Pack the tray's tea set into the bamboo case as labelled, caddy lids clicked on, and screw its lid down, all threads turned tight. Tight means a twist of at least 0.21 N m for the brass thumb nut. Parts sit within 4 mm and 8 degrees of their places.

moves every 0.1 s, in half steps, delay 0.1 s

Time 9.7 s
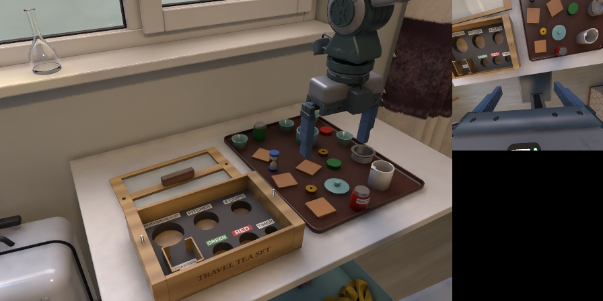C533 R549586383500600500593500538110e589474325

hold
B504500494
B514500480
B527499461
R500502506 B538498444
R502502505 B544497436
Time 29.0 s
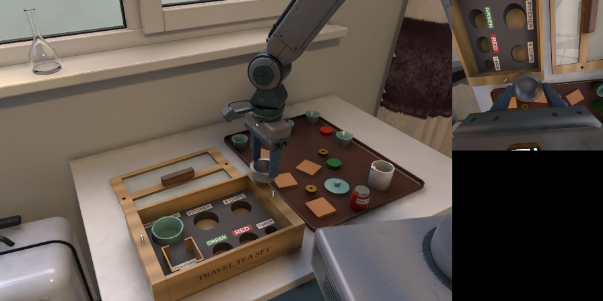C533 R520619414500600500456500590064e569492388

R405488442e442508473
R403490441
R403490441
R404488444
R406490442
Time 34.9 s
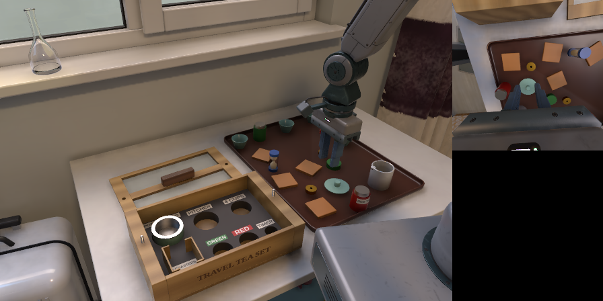C533 R565624427499600500456500590029e594489391

R525564512
R507552503
R500532500
R500516500
R500506500
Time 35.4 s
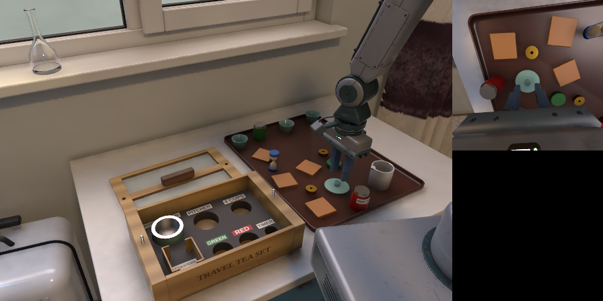C533 R572638430500600500456500590029e593498402

hold
hold
R500500500
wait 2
R500512500
R501522498
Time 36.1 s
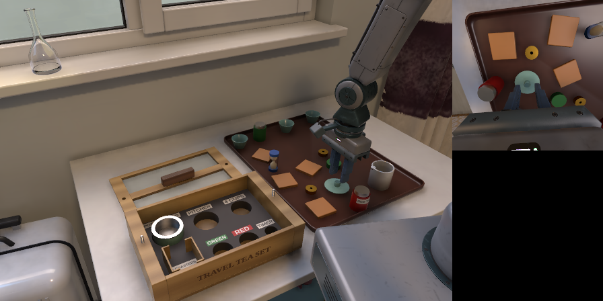C533 R572638430500600500456500590029e593498402

R501526498
R500522500501500498500
R500512500
R500504500
hold
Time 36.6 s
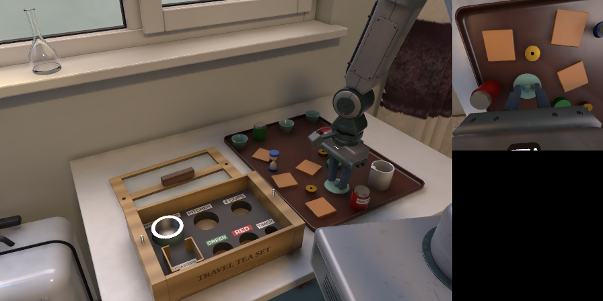C533 R572644430501600501455500590029e589502405

R502500501500500500479
R500500500
hold
hold
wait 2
R500488500
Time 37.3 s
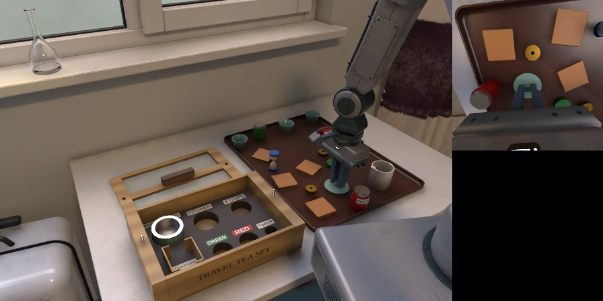C533 R572644430501600501456500590014e589502405

R500470500
R500442500
R498420499
R489412496
R473416487
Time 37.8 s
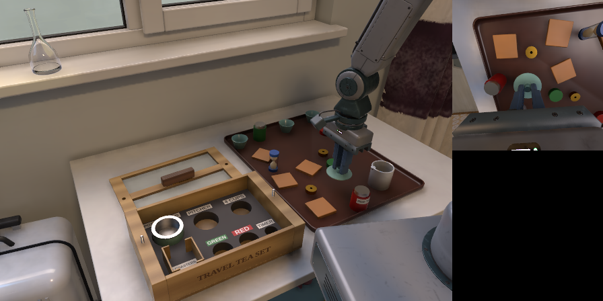C533 R572630430501600501456500590014e594495398

R444438474
R416462461
R400484455
R398496454
R398500454
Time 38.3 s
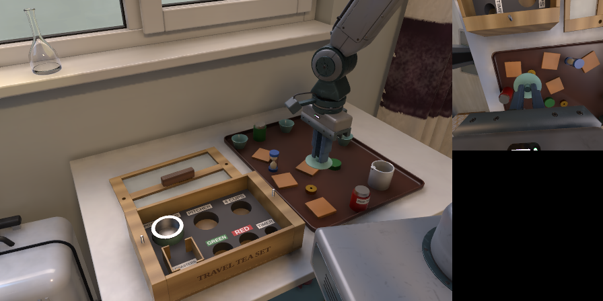C533 R553619422501600501456500590014e589487387

R398500454
R398500454
R398500454
R398502454
R398500454
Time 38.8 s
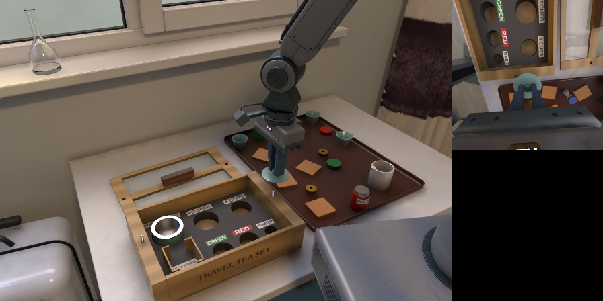C533 R526619409501600501456500590014e573488385

R398500452
R398500454
R398500454
R398500454
R398500454
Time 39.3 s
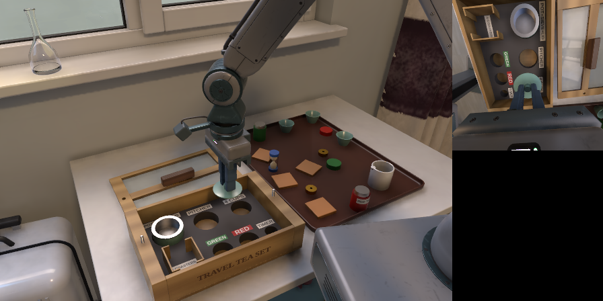C533 R499619397501600500456500590014e557494382

R400502455
R403504456
R413508460
R434514470
R458516482
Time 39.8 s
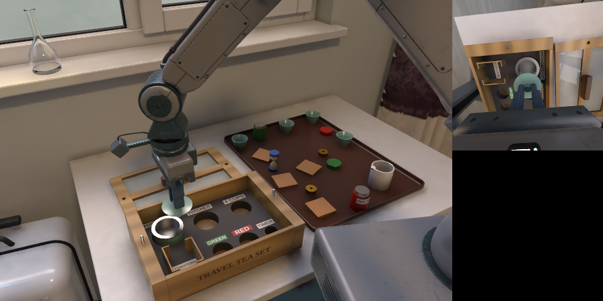C533 R474620386501600500456500590014e541502379

R479514492
R493508497
R498504499
hold
hold
R500510500
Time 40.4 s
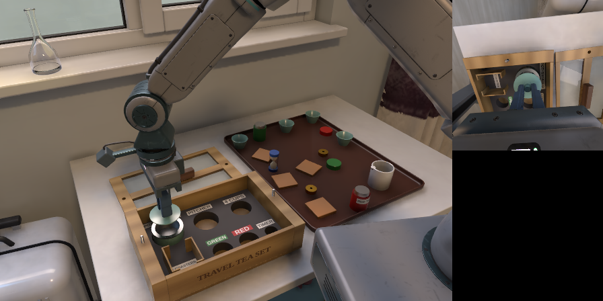C533 R470623384500600500456500590014e536506378

R500522500499500502500
R500534500
R502536501
R502532501
R500520500
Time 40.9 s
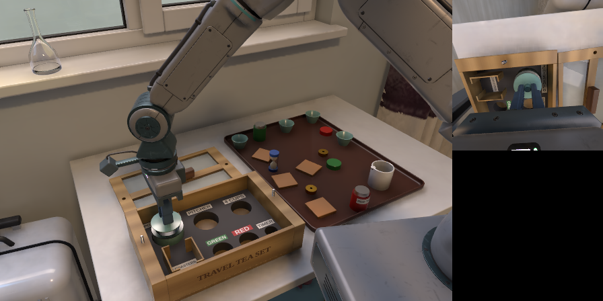C533 R470629384500600500456500590014e534509379

R500510500
hold
hold
R500500500500500500512
hold
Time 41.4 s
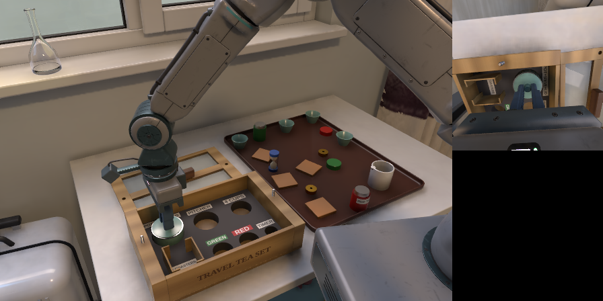C533 R470632384500600500456500590014e533511380

hold
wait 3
R502488501
R506472502500500500540
R524454509500500500540
R549448519500500500534
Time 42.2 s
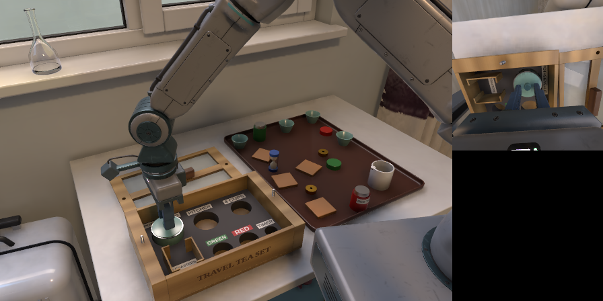C533 R471630384500600500456500590034e534509379

R575458527
R596478535
R605494538
R606500541
R607500539
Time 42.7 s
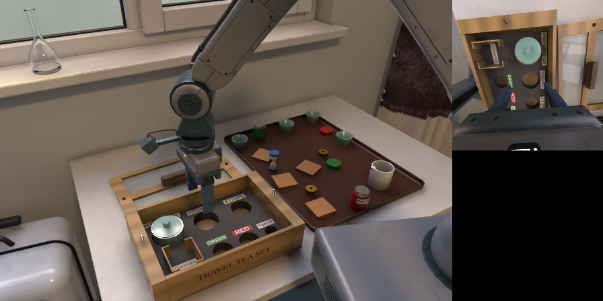C533 R490621392499600500456499590068e549497381

R607500539
R607502539
R606502541
R606502541
R607502539
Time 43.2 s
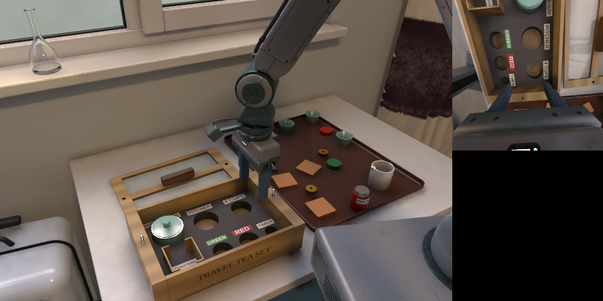C533 R518622402499600500456499590068e566491384

R605502538
R605502538
R604500540
R606500541
R606502541
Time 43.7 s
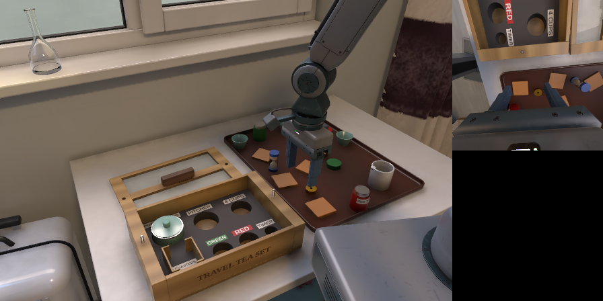C533 R546622413499600500456500590068e582487386

R605502538
R605502538
R604502540
R606502541
R604502540
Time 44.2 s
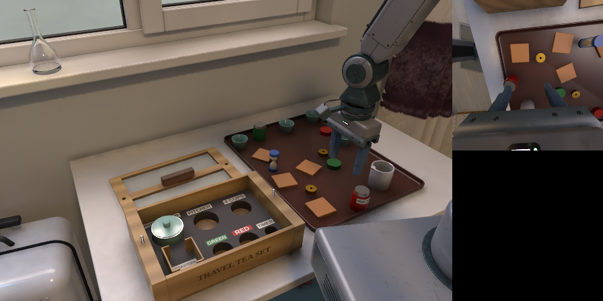C533 R574623423500600500455500590068e599487388

R599508538
R590516535
R565524525
R541526516
R517520506
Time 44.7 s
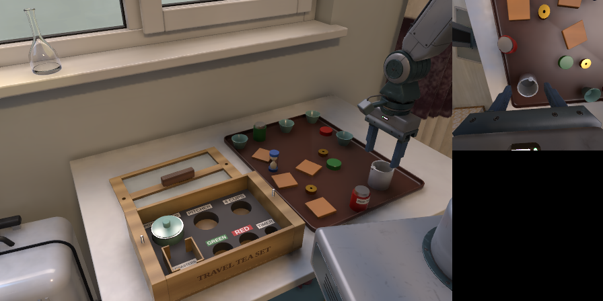C533 R598626432500600500455500590068e614491391

R506512502
R500506500
hold
hold
hold
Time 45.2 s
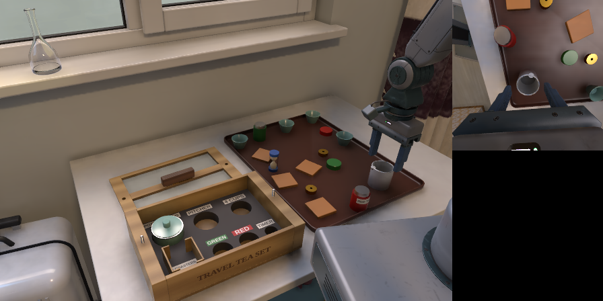C533 R600629433500600500456500590068e615493393

R500508500
R500518500
R499530502
R499536502
R500534500
R500522500
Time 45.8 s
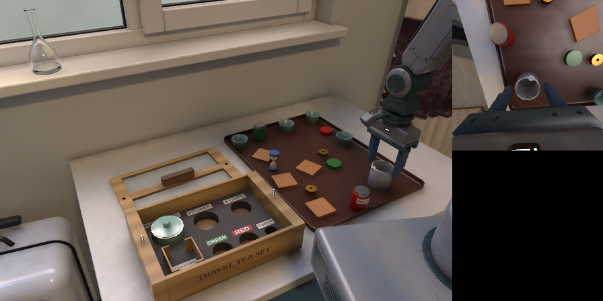C533 R600635433500600500456500590068e614497397

R501510498
hold
hold
R500500500501500498476
hold
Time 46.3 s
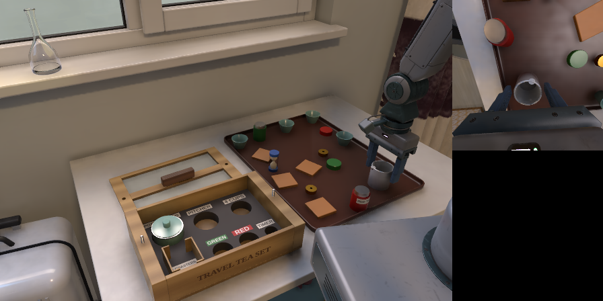C533 R600638433500600500455500590068e614498400

R500498500500500500500
hold
hold
hold
R498488499
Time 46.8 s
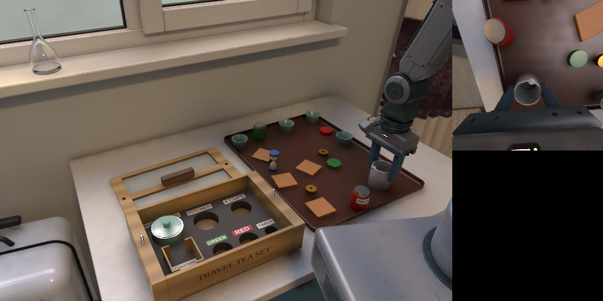C533 R600638433500600500455500590053e613498400

R493474497
R474458490
R449448482
R425450473
R408460467e438470467
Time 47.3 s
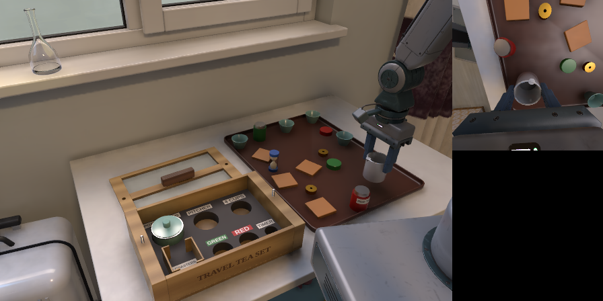C533 R593628431500600501456500590053e611493394

R398472465e433476474
R396476464
R400478464
R401478462
R399476463
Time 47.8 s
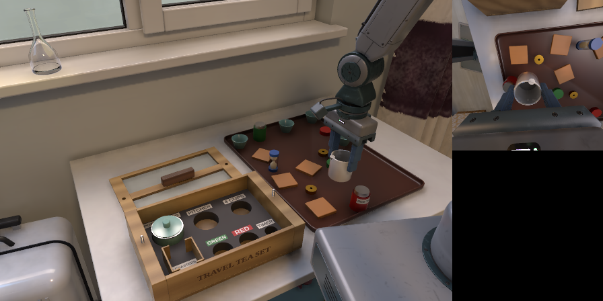C533 R567621421501600500456500590053e595487387

R398476465
R398478465
R398478465
R398478465500500500500
R399476463
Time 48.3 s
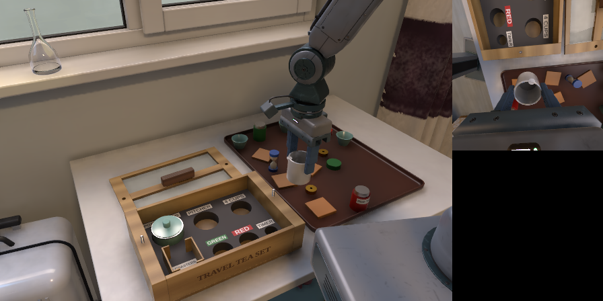C533 R540615412500600500456500590053e582485382

R399478463
R398478465
R398478465
R398478465
R398480465
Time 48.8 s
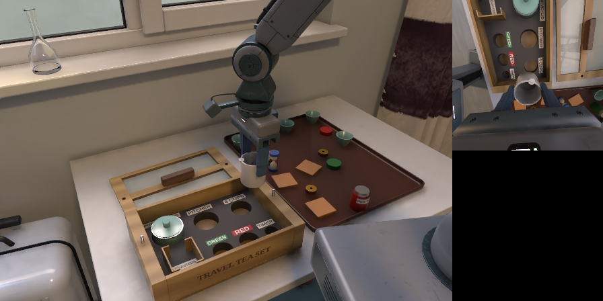C533 R513609402501600500456500590053e570486379

R398488465
R412510468
R430530475
R460542487
R487542495
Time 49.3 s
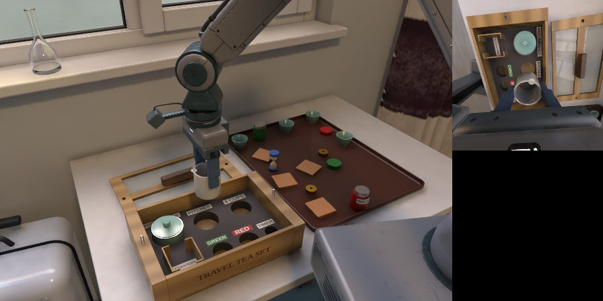C533 R490611394501600500456500590053e555493380

R500530500
R502514501
R500504500
R500502500
hold
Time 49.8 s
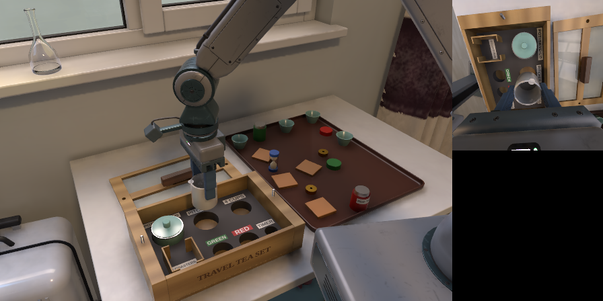C533 R490617394500600500456500590053e551496381

hold
hold
R502510501
R502524501
R500542500
R500554500
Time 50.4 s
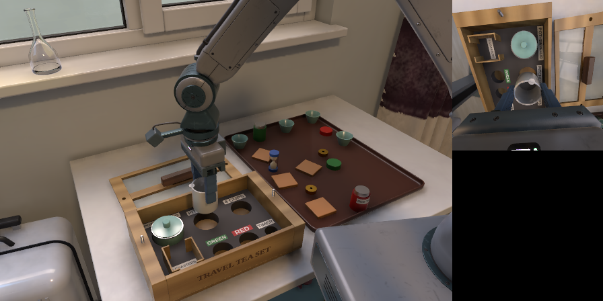C533 R490621394500600500456500590053e550498382

R502554501
R502542501499500502500
R501532498
R501526498
R500524500
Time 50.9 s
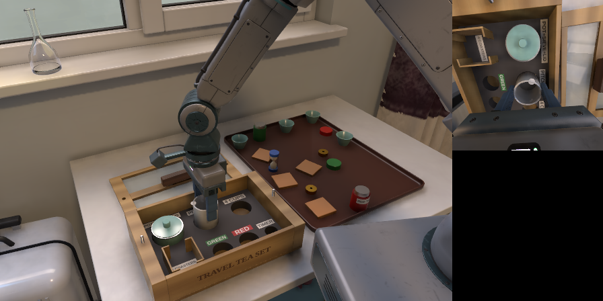C533 R490633394500600500456500590053e544504385

R500522500
R500514500
R500504500
hold
hold
R500500500500500500512
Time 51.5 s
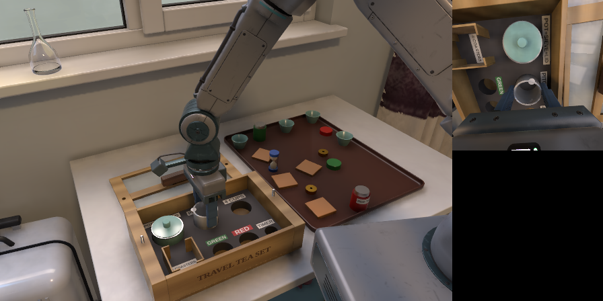C533 R490636394500600500456500590053e542507386

hold
hold
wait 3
R502488501
R502472501
R501448503
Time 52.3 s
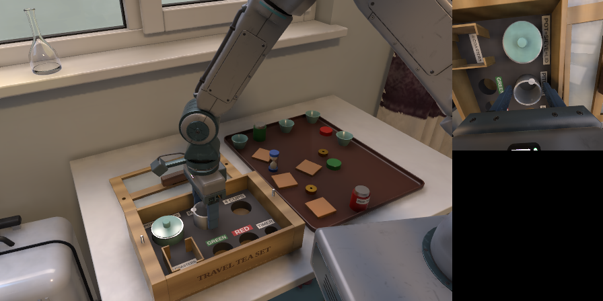C533 R490636394500600500456500590065e542506386

R502434507
R508438535
R516454564
R523480590
R525498602
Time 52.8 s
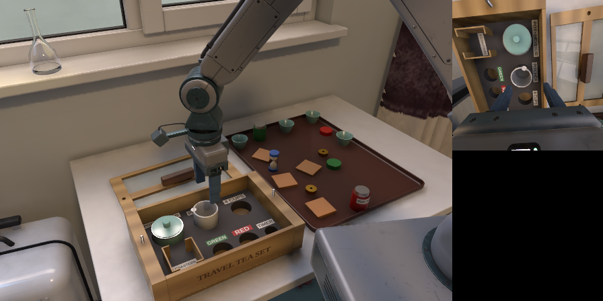C533 R491622401500600500456500590065e551500386

R525510606
R525514606
R526516604
R528516605
R528516605
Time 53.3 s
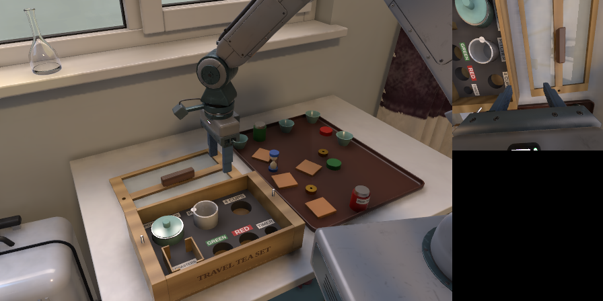C533 R498623428500600500456500590065e558506399

R526516604
R526516604
R526514604
R526514604
R524516604
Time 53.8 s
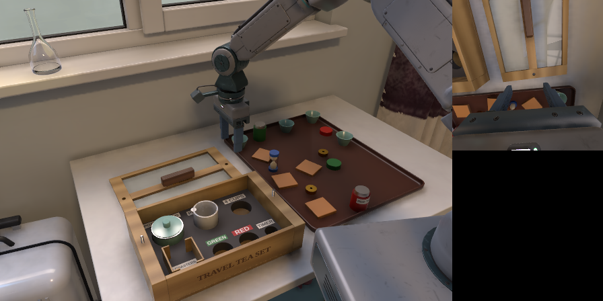C533 R506627456500600500456500590065e563519411

R523522597
R521526585
R515526561
R510524536
R505518515
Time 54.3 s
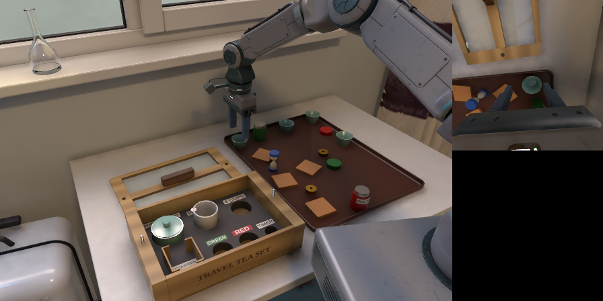C533 R511633479500600499456500590065e564535420

R502512505
hold
hold
hold
R500500500
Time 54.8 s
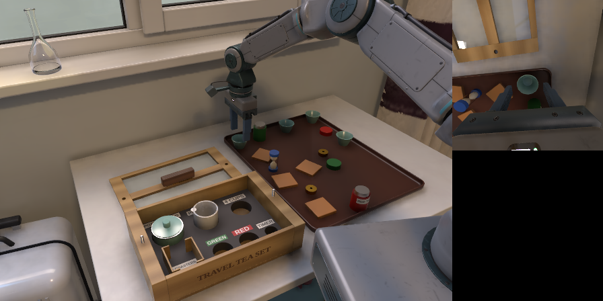C533 R512636481500600500456500590065e564538421

hold
hold
R498500499
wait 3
R500510500
R500518500
R500522500
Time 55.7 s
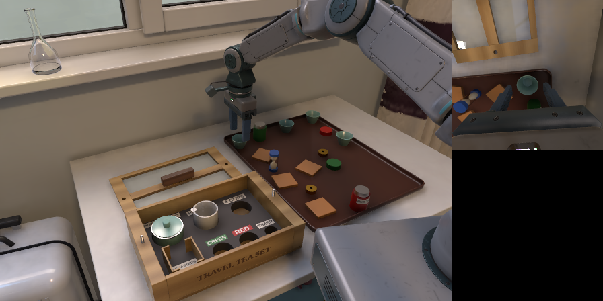C533 R512637481500600500456500590065e563538421

R500518500
hold
R500504500
R500500500500500500475
hold
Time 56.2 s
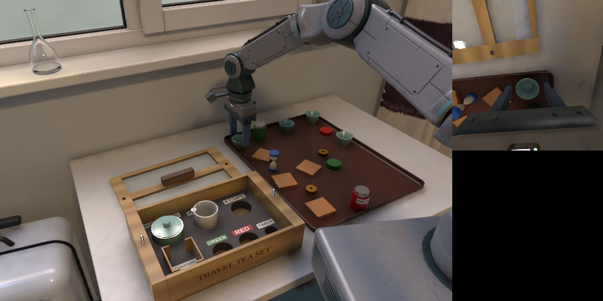C533 R512640481500600500456500590065e563541422

hold
hold
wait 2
R500486500
R500472496
R499450480
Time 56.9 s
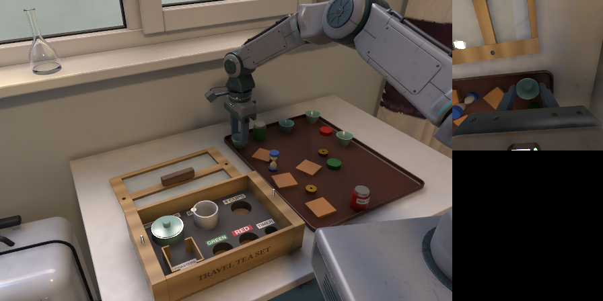C533 R511639481500600500456500590048e563540422

R501438458
R499440429
R498454405
R497470392
R498476390
